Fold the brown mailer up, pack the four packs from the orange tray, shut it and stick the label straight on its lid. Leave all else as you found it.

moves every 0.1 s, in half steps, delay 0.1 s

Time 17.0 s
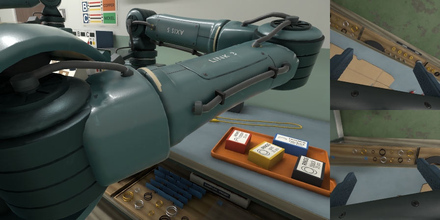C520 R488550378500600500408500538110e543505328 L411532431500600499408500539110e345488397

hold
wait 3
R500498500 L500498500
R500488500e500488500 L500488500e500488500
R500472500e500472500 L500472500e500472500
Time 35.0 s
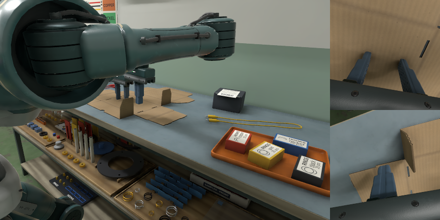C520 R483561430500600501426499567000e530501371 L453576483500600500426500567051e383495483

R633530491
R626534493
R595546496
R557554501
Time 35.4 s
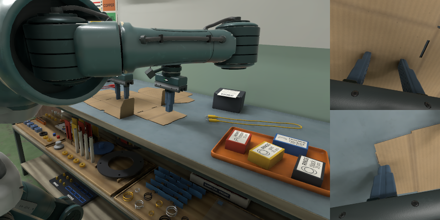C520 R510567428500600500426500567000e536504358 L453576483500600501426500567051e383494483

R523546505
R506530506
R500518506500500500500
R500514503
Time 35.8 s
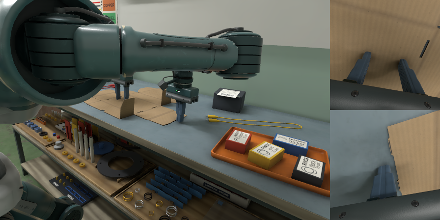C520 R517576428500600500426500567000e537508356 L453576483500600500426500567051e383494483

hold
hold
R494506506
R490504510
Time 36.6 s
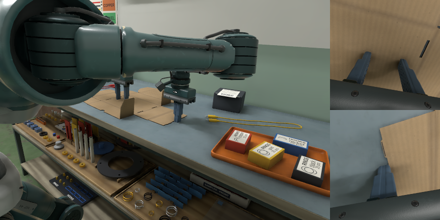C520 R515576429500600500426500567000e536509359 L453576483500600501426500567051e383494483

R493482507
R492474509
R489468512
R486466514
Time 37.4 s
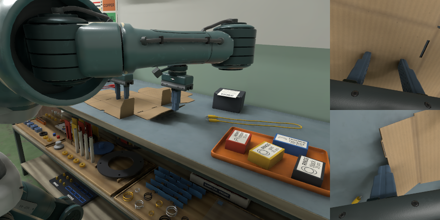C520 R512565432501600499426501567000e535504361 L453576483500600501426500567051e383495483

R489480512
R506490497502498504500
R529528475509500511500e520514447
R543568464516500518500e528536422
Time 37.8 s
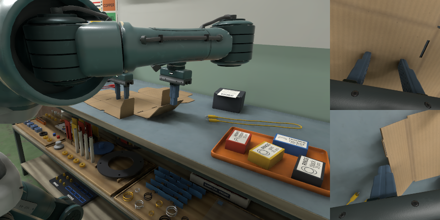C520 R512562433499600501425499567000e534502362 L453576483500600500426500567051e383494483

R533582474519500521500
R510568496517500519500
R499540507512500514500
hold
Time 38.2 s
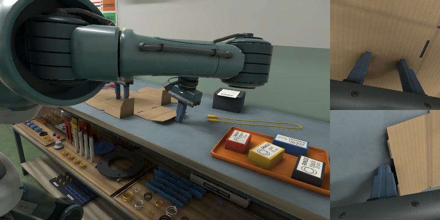C520 R516576428485598513427481566000e538511349 L453576483500600500426500567050e383495483

hold
R495508509504500504500
R489508514509500511500
R485504519513500515500
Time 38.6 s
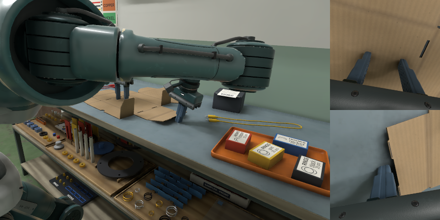C520 R516576429483597516428476565000e539512348 L453576483500600501426500567050e383495483

R488498516515500517500
R489490512515500517500
R490482513516500518500
R485478516517500519500
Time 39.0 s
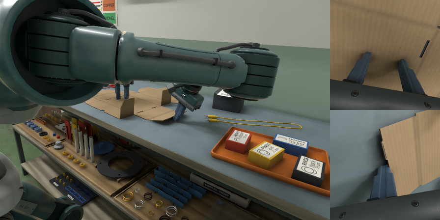C520 R514574431472593525431462562000e539514344 L453576483500600501426500567050e383495483

R481478520519500521500
R474478528515500517500
R471476528509500511500
R474454525500500503500
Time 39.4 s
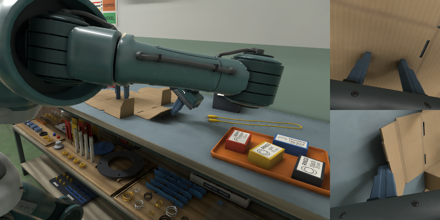C520 R510569434461585535437447557000e539517340 L453576483500600500426500567050e383495483

R478434520493500493500
R470418532483500481500e493436568
R456418544474500472500
R441428557470500468500
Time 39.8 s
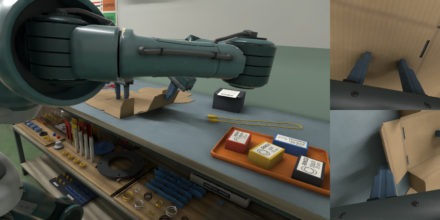C520 R504555440468590529433457560000e539510348 L454576483500600501426500567050e383495483

R429444565471500467500
R424466571472500468500
R423484573474500472500
R427506571480500478500
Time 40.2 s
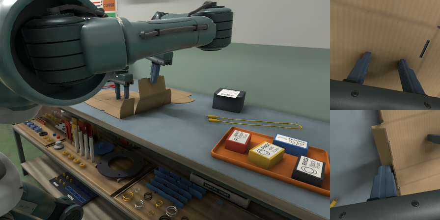C520 R489545453490599509426486566000e527495376 L454576483500600501426500567050e383494483

R434516564485500483500
R467498535493500490500
R501466501497500497515
R525442480
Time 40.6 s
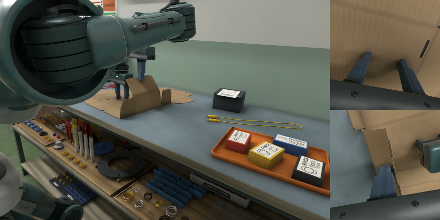C520 R479544462500600500426501567000e509492394 L454576483500600500426500567050e383494483

R524442478501500501540 L496520504499500501460
R497466500500500500537 L482486527499500501460
R471500525500500500540 L465450557500500500460
R461546529500500500540 L458432590501500499462
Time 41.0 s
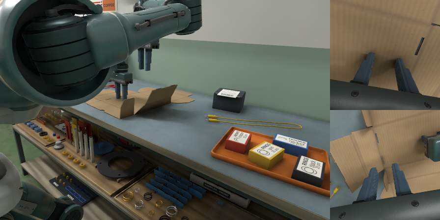C520 R481535460500600500426500567031e511487391 L451573487499600500426500567034e382495483

R472584521500500500540 L456442607e465488499
R485606516 L462462618e484492499
R486608514 L466478623
R488602510 L480508619
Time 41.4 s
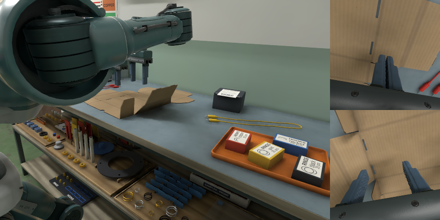C520 R475552465500600500426500567067e507494396 L443563509500600500426500567000e374492483

R493596507e492544512 L499540609
R499582504e496534504 L510562576
R499566501 L514564541
R499548499 L510550515
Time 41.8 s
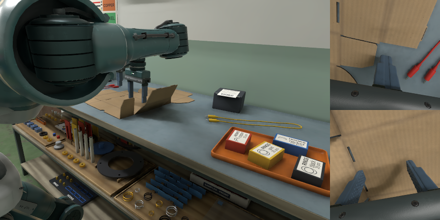C520 R474571466500600500426500567075e505504398 L442571529500600499426500567000e383499484

R500536500 L507532504
R501528499 L504518498
R500526500 L501512499
hold
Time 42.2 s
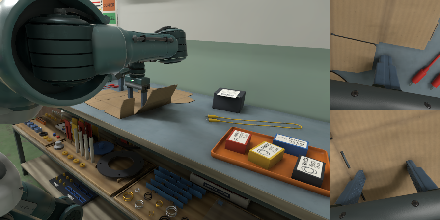C520 R473576466500600500426500567075e505507399 L443576529500600500426500567000e387504483

R500528500
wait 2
L506506497
L510504493
L517504488
L517502488
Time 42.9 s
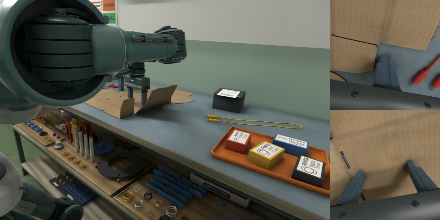C520 R473576466500600500426500567075e505507399 L444576529500600501426499567000e387504483

L511498494
L508490497
L510482496
L511474494e501480499
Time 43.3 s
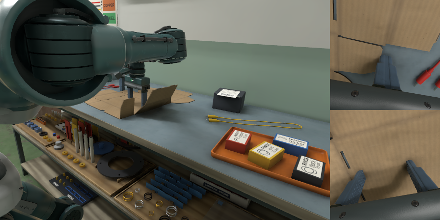C520 R473576466500600500426500567075e505507399 L445575528499600501426499567000e388503483

R500528500 L513470493e501478499
L515468490e501480499
L519466485e500482497
L521468484e503482497
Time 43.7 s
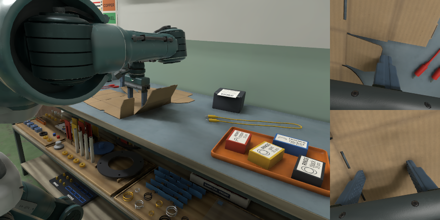C520 R473576466500600500426500567075e505507399 L446569527499600501426499567000e387499483

L506480497e500490500
L486498514e494500503
L475522526e493510504
L477544525
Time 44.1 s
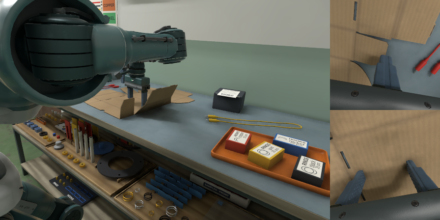C520 R473576466500600500426500567075e505507399 L447564526500600501426499567000e387497483

L489558514
L499558504
L506538500
hold
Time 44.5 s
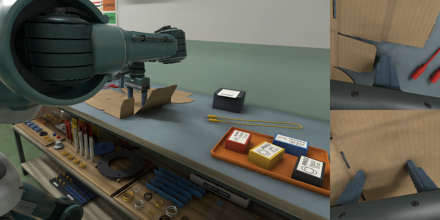C520 R473576466500600500426500567075e505507399 L444574529500600500426500567000e387502483

L503502503
hold
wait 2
L502504504
L502506504
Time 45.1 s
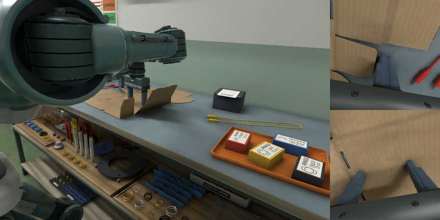C520 R473576466500600500426500567075e505507399 L444575529500600501426500567000e387503483

hold
hold
hold
L508502497
L514500491
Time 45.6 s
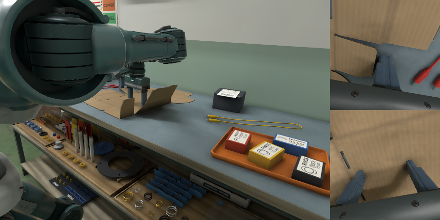C520 R473576466500600500426500567075e505507399 L444576529500600501426500567000e388503483

L514490491499500499500
L511480494496500496500
L515472490494500494500
L521468484493500493500
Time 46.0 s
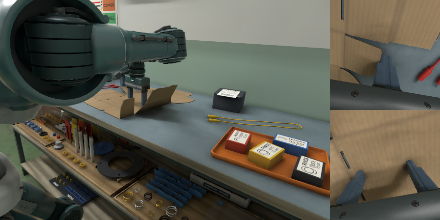C520 R473576466500600500426500567075e505507399 L447572527502600499426502567000e388502483

L531464477493500493500
L540464466493500493500
L555468453494500494500e517478494
L564480445494500497500e528480491
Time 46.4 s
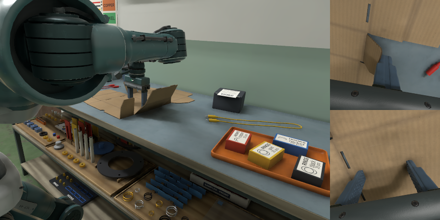C520 R473576466500600500426500567075e505507399 L453564521507600495426508567000e388499483

L564500447497500500500
L555520453500500503500
L547538462504500504500
L537550469506500506500
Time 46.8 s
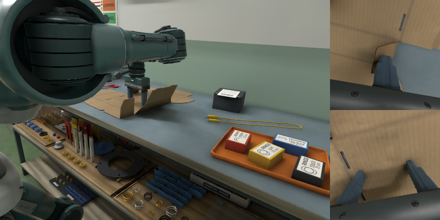C520 R473576466500600500426500567075e505507399 L465564510506600494426508567000e395497481

L526556481506500506500
L517554488504500507500
L508540497504500507500
L500518503
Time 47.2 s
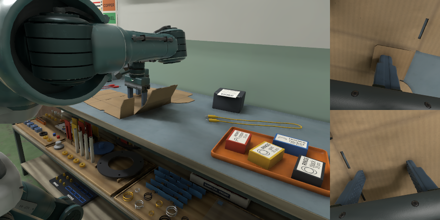C520 R473576466500600500426500567075e505507399 L470574506501600499425502567000e401501480

L489478512497502497500e485480505
L471436522493502493500
L437420534497500497500
L409442535501500501500
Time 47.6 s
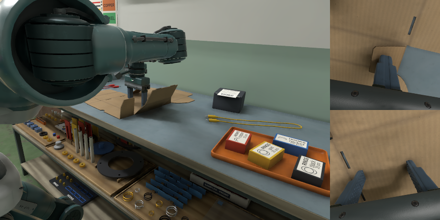C520 R473576466500600500426500567075e505507399 L466565509503600497426504567000e398498480

L390478520503500506500e398470514
L384500497503500506500
L386514472
L390522453
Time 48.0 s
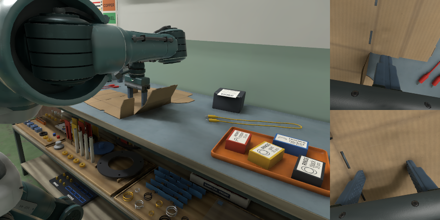C520 R473576466500600500426500567075e505507399 L443561510501600500426500567000e378492483

L394526446e386506486
L395528445e389508477
L397528443
L402532446
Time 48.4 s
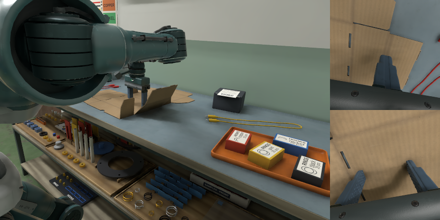C520 R473576466500600500426500567075e505507399 L420565499501600500426500567000e353493480

L431542459500500503500
L463550475
L487544488
L497532497e499516501
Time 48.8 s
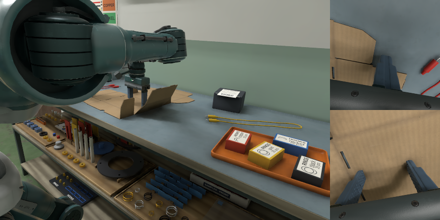C520 R473576466500600500426500567075e505507399 L408574490500600501426500567000e338498475

L504520501
L503514503
L503510503
hold
hold
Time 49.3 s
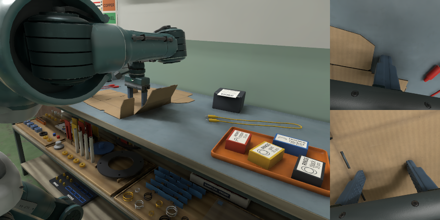C520 R473576466500600500426500567075e504507399 L408576490500600500426499567000e338500475

L508508497
L514504491
L519506485499500499500
L517504488
L513500493
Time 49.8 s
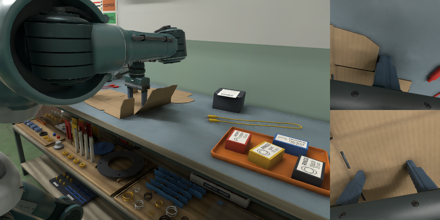C520 R473576466500600500426500567075e505507399 L409576489499600501426499567000e339500476

L507492498
L508482497
L510474496
L513468493
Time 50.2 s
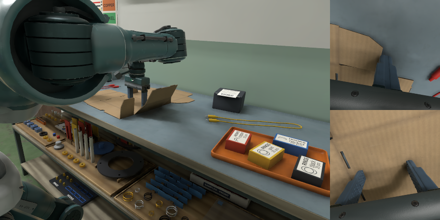C520 R473576466500600500426500567075e505507399 L410574488499600501426499567000e340499476

L514466491
L518464487
L518468487
L506480500
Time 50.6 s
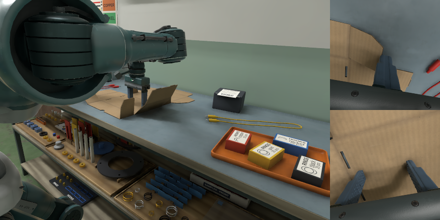C520 R473576466500600500426500567075e505507399 L412567486499600501426499567000e340498476

L488496516
L475520526
L477542525
L489556514
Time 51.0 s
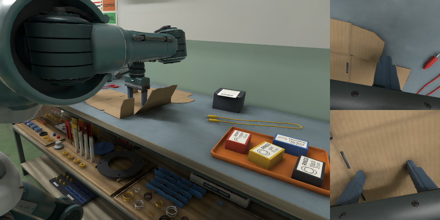C520 R473576466500600500426500567075e505507399 L410566488500600500426500567000e338498475

L502556504e509506505
L504538498
hold
hold
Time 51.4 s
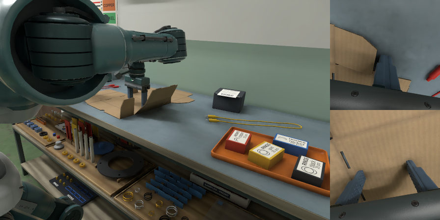C520 R473576466500600500426500567075e505507399 L409576489500600500426500567000e339500476

hold
L507500498
L513498493
L514490491499500499500
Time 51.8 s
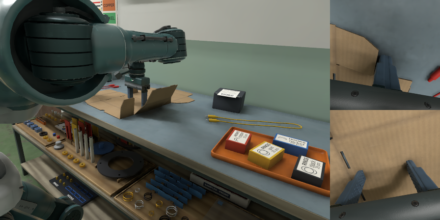C520 R473576466500600500426500567075e505507399 L410575488500600500426500567000e339500476

L513480493497500497500
L515470490494500494500
L521466484493500493500
L532462475493500493500
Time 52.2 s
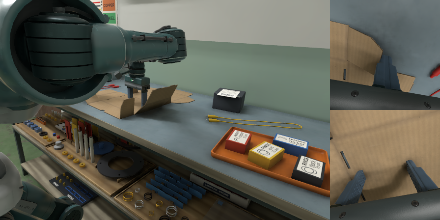C520 R473576466500600500426500567075e505507399 L412570486502600498426503567000e339499476

L542462465493500493500
L555468453493500493500e533478512
L564478447
L564498447
